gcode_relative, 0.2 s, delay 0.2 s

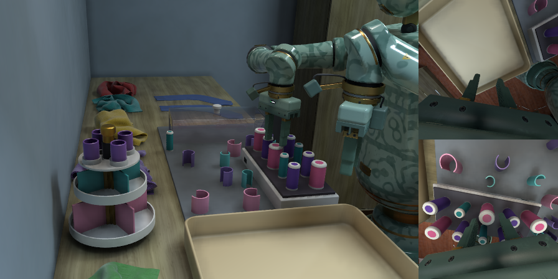R 426 -22 924, 0 0 -100, 45 -89 0, 46. L 419 360 1021, 1 0 -100, -63 -77 0, 37. Base. Camera 797 1010 1331, -17 -92 -36, -99 16 4

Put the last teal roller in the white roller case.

T1 G91 G1 X28.9 Y-30.2 Z13.1 A0.1 B0.1 C-1.2 S38.6
